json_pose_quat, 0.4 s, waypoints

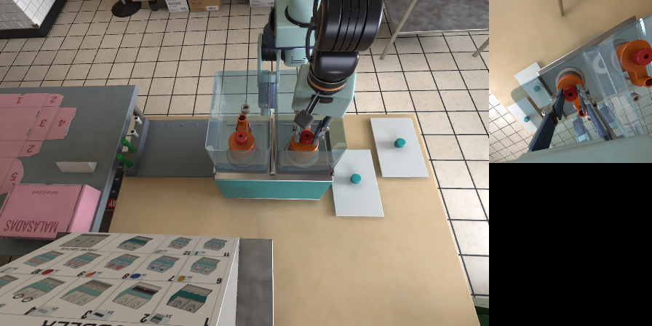R 533 -41 291, 0 -1 -100, -23 -97 1, 30. Base. Camera 827 -144 780, -41 -8 -91, -4 100 -7
{"arm": {"position": [0.533, -0.041, 0.291], "rotation": [0.003, 0.993, -0.118, -0.002], "gripper": 0.030}, "base": [0.000, 0.000, 0.000]}

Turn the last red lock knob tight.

{"arm": {"rotation": [0.003, 0.962, -0.272, -0.002], "gripper": 0.001}}
